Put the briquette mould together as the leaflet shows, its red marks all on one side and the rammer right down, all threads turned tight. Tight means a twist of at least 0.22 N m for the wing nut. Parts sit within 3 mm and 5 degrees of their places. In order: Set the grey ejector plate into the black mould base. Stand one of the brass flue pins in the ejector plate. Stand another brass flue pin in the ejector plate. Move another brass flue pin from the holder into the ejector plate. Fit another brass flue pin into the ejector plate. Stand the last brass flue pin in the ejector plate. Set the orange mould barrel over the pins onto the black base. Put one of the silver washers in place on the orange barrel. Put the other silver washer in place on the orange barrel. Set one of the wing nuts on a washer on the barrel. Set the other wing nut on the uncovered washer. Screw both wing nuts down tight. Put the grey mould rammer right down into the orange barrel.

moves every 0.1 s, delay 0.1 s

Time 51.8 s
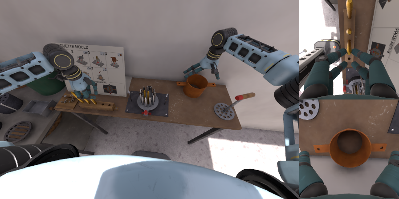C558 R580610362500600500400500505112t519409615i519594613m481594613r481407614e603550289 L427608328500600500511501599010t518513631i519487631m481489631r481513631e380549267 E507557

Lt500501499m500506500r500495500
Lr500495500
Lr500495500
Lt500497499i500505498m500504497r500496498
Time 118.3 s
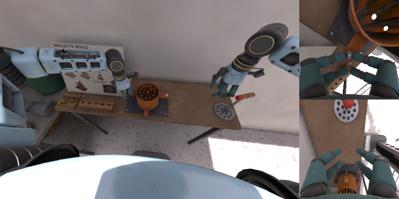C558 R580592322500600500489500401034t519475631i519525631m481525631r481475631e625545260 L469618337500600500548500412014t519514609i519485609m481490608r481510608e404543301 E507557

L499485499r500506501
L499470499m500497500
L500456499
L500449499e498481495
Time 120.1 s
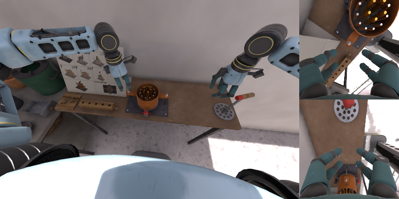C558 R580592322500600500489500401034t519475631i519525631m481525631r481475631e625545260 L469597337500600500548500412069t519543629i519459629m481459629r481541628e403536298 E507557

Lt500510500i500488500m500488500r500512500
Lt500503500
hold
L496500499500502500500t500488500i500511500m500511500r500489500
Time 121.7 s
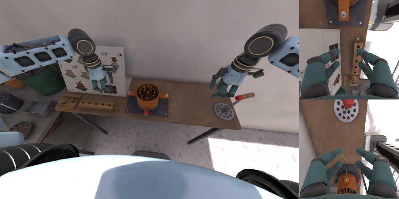C558 R580592322500600500489500401034t519475631i519525631m481525631r481475631e625545260 L445602337500600500488500401036t519524631i519472631m481469631r481530631e390542286 E507557

L459510499500532500500t500495500i500511500m500513500r500488500
L459510499500531500500t500497499i500504499m500504499r500496499
L459510499501531501500t500492498i500507498m500507498r500493498
L459510500501531501500t500499499i500502499m500503499r500498499
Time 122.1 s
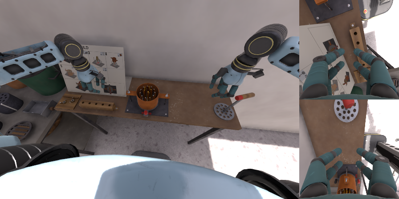C558 R580592322500600500489500401034t519475631i519525631m481525631r481475631e625545260 L431606337501600500451500413018t519516630i519482630m481481631r481519631e384547276 E507557

L459510500501531501500t500497499i500506498m500508498r500493498
L459511500500532500500t500502501i500499501m500500501r500500501
L459511499500532500500t500497500i500504499m500503499r500496499
L459510499500532501500t500503501i500497501m500497501r500503501
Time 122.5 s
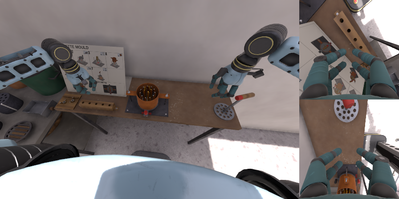C558 R580592322500600500489500401034t519475631i519525631m481525631r481475631e625545260 L419609338501600500427501431014t519515630i519485630m481485630r481515630e382548271 E507557

L459510499500531501500t500498499i500503499m500504499r500497499
L459510499500531501500t500502501i500498501m500499501r500502501
L459510500500531501500r500501501
L459510500500531501500
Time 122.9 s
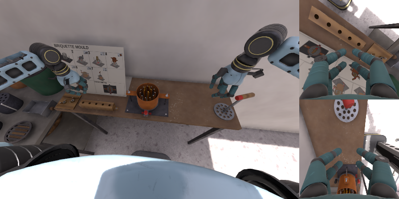C558 R580592322500600500489500401034t519475631i519525631m481525631r481475631e626545260 L406612338501600500408500460013t519515630i519486630m481486630r481515630e380550266 E507557

L460510500500531501500
L461511499500530500500
L462511499501529500500
L464512499501528500500
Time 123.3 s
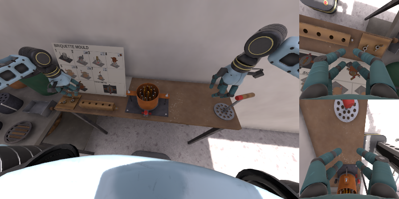C558 R580592322500600500489500401034t519475631i519525631m481525631r481475631e626545260 L393616338501600499400501492016t519516631i519484631m481484631r481516631e379551263 E507557

L468514499501525501500
L473517499500522501500
L477520499500518501500
L482521499500514501500
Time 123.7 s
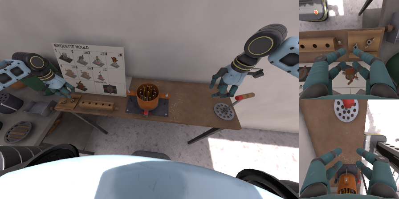C558 R580592322500600500489500401034t519475631i519525631m481525631r481475631e626545260 L383621338501600500402501519016t519516631i519484631m481484631r481516631e379552262 E507557

L487520499501510501500
L492519499501506501500
L496517499
L498514499500502500500
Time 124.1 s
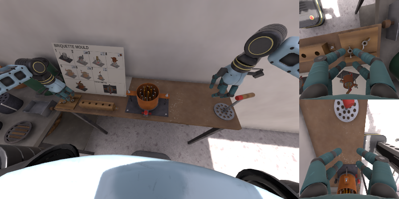C558 R580592322500600500489500401034t519475631i519525631m481525631r481475631e626545260 L379628338500600500405500530016t519516631i519484631m481484631r481516631e379552264 E507557

L500509499
L500505499
hold
hold
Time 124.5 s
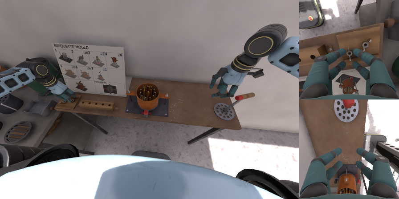C558 R580592322500600500489500401034t519475631i519525631m481525631r481475631e626545260 L378631338500600500405500531016t519516631i519484631m481484631r481516631e379553265 E507557

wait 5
L501499499
hold
hold
L501504499500492500500
L501510499500485500500
L501513499500485500500
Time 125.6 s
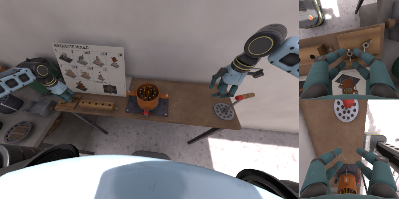C558 R580592322500600500489500401034t519475631i519525631m481525631r481475631e626545260 L379632338500600500404500528016t519516631i519484631m481484631r481516631e379553265 E507557

L501512499t500495500i500504500m500504500r500495500
L500508499
L500504499t500495500m500504500
Lt500495500i500504500m500504500r500495500
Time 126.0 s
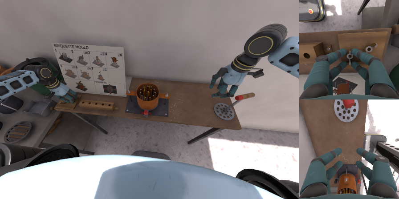C558 R580592322500600500489500401034t519475631i519525631m481525631r481475631e626545260 L379635338500600500401500517009t519512631i519487631m481487631r481512631e380553266 E507557

Lt500495500i500504500m500504500r500495500
L501500499t500495500m500504500r500495500
Lt500496500i500504500m500504500r500495500
Lt500494498i500508497m500508497r500492497
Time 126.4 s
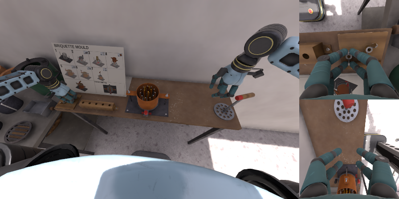C558 R580592322500600500489500401034t519475631i519525631m481525631r481475631e626545260 L379636338500600500401500517002t519507632i519490631m481490631r481508631e380553266 E507557

L500499499t500483490i500525485m500525485r500475485
L500496499t500474481i500538471m500538470r500463470
L500492499t500472479i500540466m500540466r500460465
L500486499r500461466
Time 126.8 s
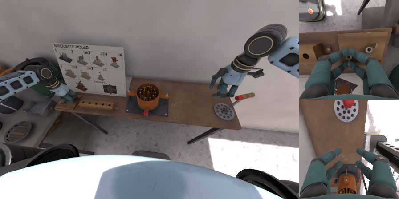C558 R580592322500600500489500401034t519475631i519525631m481525631r481475631e626545260 L379635338500600500401500517000t519505630i519492630m481493630r481506630e380553266 E507557

L500484499t500474481
L501485499
L501490499
hold
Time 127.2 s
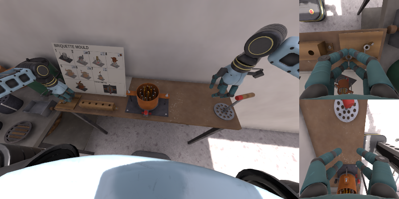C558 R580592322500600500489500401034t519475631i519525631m481525631r481475631e626545260 L379631338500600500401500517000t519505630i519492630m481493630r481506630e379553265 E507557

hold
hold
L505483499
L512469499
L533460500
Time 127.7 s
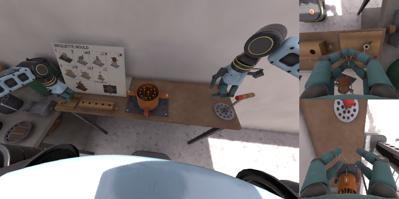C558 R580592322500600500489500401034t519475631i519525631m481525631r481475631e626545260 L379630338500600500401500517000t519505630i519492630m481493630r481506630e379553264 E507557

L554460501500499500500
L572464502
L581468502500499500500
L585470502500499500500
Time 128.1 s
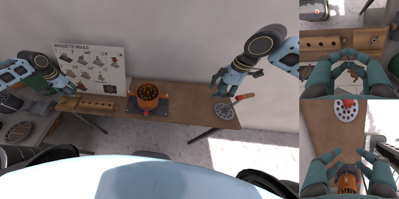C558 R580592322500600500489500401034t519475631i519525631m481525631r481475631e626545261 L392618339500600500401500516000t519505630i519492630m481493630r481506630e379552264 E507557

Re499500501 L587472501e512491533
L588472501500499499500e516487538
L588472501e521486544
L588472501500499499500
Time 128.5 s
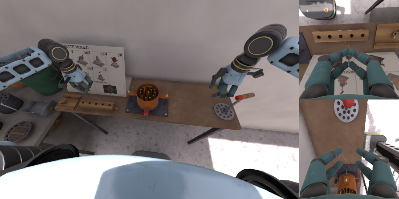C558 R580592322500600500489500401034t519475631i519525631m481525631r481475631e626545260 L419609340499600500401499516000t519505630i519492630m481493630r481506630e382549272 E507557

L588473501
L589476501499499499500
L589479501t500474482
L591484501500499499500e553486551
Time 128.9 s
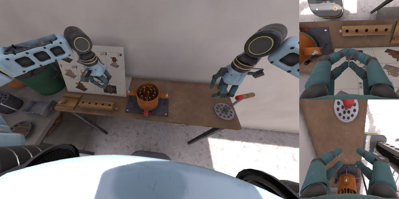C558 R580592322500600500489500401034t519475631i519525631m481525631r481475631e625545260 L446600341499600500401499515000t519505630i519492630m481493630r481506630e391545287 E507557

L592489501500499499500e560485548
L592493501
L592497501500499499500
L592499501
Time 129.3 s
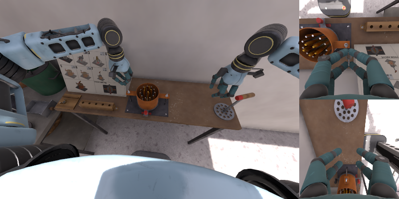C558 R580592322500600500489500401034t519475631i519525631m481525631r481475631e625545260 L474596342499600500401499513000t519505630i519492630m481493630r481506630e408540303 E507557

L592500501500498499500e581499527
L593500501e585499519
L591501501e587501511
L582509500e581507504
